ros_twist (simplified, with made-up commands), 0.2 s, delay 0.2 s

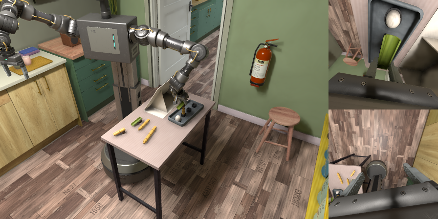R 577 -307 517, 0 0 -100, 0 -100 0, 110. L 57 537 133, -42 19 -89, -37 -93 -3, 29. Base. Camera 1464 804 1134, -77 -23 -60, -28 96 -1

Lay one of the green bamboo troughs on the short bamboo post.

right_twist: {linear: {x: 0.000, y: 0.000, z: 0.000}, angular: {x: 0.00, y: 0.00, z: 0.00}}
right_gripper: {position: 0.110}
left_twist: {linear: {x: -0.002, y: -0.001, z: -0.036}, angular: {x: 0.00, y: 0.00, z: 0.00}}
left_gripper: {position: 0.000}
cmd_vel: {linear: {x: 0.000, y: 0.000}, angular: {z: 0.00}}
